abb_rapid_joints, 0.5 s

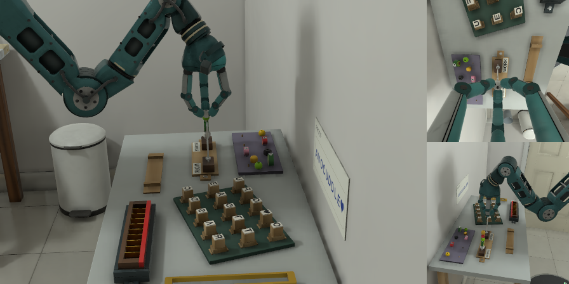R joints -16 28 113 -26 -105 -155, 516 78 148, 1 -1 -100, -92 40 -1, 12, tips 0 -15 152, 13 7 152, -12 7 152. Torso joints 631. Base. Camera 595 -1143 601, -5 92 -40, 100 4 -3
MoveAbsJ [-16.3,27.6,112.8,-25.7,-105.3,-154.9], vmax, fine, tool0;
g_MoveTo 12.4;
Set_thumb [0.0,-14.8,152.0];
Set_index [12.5,7.2,152.2];
Set_middle [-12.3,7.1,152.1];
Set_torso [631.1];
Set_base [0.0,0.0,0.0];

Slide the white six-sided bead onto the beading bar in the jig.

MoveAbsJ [-16.2,26.0,111.9,-25.0,-102.9,-154.3], vmax, fine, tool0;
g_MoveTo 0.0;
Set_thumb [0.0,-8.4,149.3];
Set_index [4.6,1.2,147.2];
Set_middle [-5.3,2.1,148.1];
